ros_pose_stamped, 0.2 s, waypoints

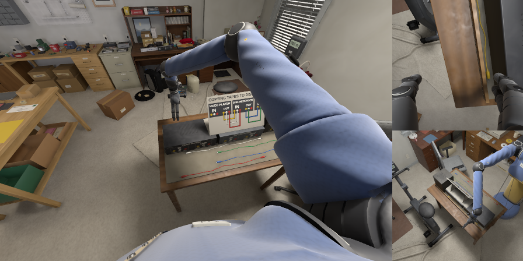R 968 -59 134, 11 -4 -99, -96 26 -11, 152, tips 0 -92 176, 15 91 178, -15 91 178. Base. Camera 136 -21 810, 65 -15 -75, -23 -97 0
pose: {position: {x: 0.9676, y: -0.0588, z: 0.1340}, orientation: {x: -0.606, y: 0.794, z: -0.047, w: 0.032}}
gripper: {position: 0.1523}
thumb: {thumb_x: 0.0000, thumb_y: -0.0922, thumb_z: 0.1763}
index: {index_x: 0.0152, index_y: 0.0906, index_z: 0.1779}
middle: {middle_x: -0.0152, middle_y: 0.0906, middle_z: 0.1779}
base: {forward: 0.0000, left: 0.0000, turn_left: 0.000}

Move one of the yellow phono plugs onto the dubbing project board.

pose: {position: {x: 0.9649, y: -0.0656, z: 0.1105}, orientation: {x: -0.672, y: 0.737, z: -0.052, w: 0.046}}
thumb: {thumb_x: 0.0000, thumb_y: -0.0926, thumb_z: 0.1763}
index: {index_x: 0.0152, index_y: 0.0909, index_z: 0.1778}
middle: {middle_x: -0.0152, middle_y: 0.0909, middle_z: 0.1778}
base: {forward: 0.0001, left: 0.0002, turn_left: 0.000}
